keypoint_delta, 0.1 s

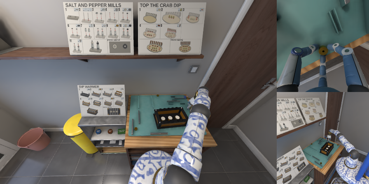R 523 728 607, -1 99 13, 85 -6 52, 30, tips 0 -22 147, 20 11 147, -21 12 147. Base. Camera 755, 0 65 76, 100 0 0

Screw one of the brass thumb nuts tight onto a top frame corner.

R501502501519500511482502488t500506499i497498499m507496500 B500500500
